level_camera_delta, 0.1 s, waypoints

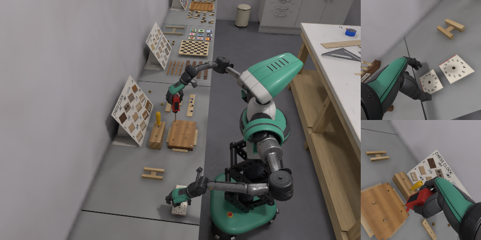R -25 1026 1270, 0 100 1, -95 0 -32, 36, tips 15 20 124, 20 71 125, 5 72 125, -12 70 122, -28 68 109. L 2 1211 696, 0 100 0, 99 0 -13, 84, tips 15 3 125, 24 -96 125, 6 -96 125, -10 -40 66, -21 -39 60. Base. Camera 2155, 0 68 73, 100 -1 0

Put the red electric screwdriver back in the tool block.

R462489440501528501485t503537487i500479494m500489497r500496500l500500500 L499501499500500500499t500500500i500500500m500500500r500499499l500500500 B500500500
